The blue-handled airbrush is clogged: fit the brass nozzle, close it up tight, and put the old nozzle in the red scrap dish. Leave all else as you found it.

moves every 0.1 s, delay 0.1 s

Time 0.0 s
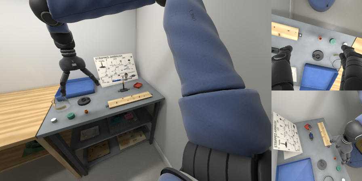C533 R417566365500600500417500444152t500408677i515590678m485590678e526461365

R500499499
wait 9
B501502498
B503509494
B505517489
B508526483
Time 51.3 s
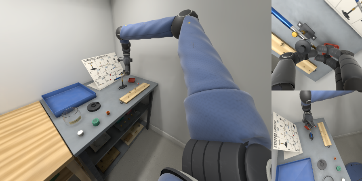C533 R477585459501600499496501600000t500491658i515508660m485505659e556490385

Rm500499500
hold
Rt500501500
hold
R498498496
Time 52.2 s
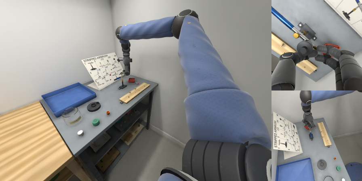C533 R476585459501600499496501600000t500492659i515509660m485505659e557490385

hold
R497498496t500502499i500493496m500498499
hold
Rt500503498i500492495m500497498
Rt500500499i500493497m500499500
R500498498500500500500
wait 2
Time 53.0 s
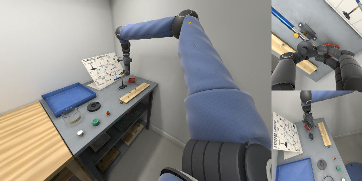C533 R476585459500600499496501600000t500491658i515509660m485505659e557490385

hold
R500498498
hold
hold
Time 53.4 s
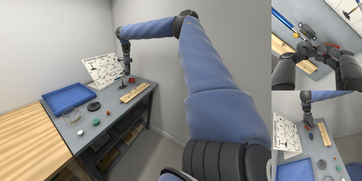C533 R477585459500600499496501600000t500491658i515508660m485505659e557490385

hold
R500498498
hold
hold
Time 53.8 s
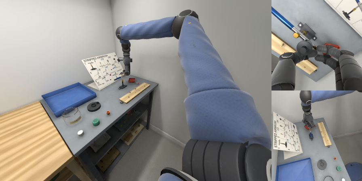C533 R477585459500600499496501600000t500491659i515508660m485505659e557490385

hold
Rt500503499i500493496m500499499
Rt500502500i500496498
Rt500501500i500499500m500499500
Rt500498500i500501500m500502500
Rt500497499i500503499m500503500
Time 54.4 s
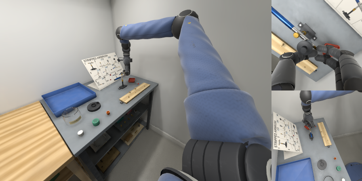C533 R477585459500600499496501600000t500491659i515509661m485505659e557490385

Rt500495500i500504500m500505500
Rt500492500i500507500m500509501
Ri500507500m500510501
Ri500505500
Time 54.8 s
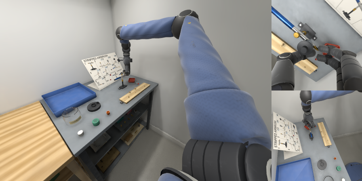C533 R477585459500600499496501600008t500483659i515515660m485513660e557490385

Ri500502500
hold
R500497500t500495500i500504500m500505500
R502494503500499500500
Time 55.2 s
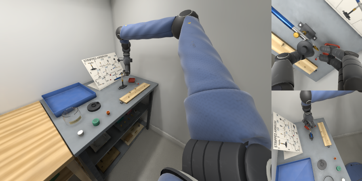C533 R477585459500600499496501600014t500481659i515518660m485518660e557490385

R504492505501497500500
R506491507501495500500
R506492507501495500500
R503494503500497500500
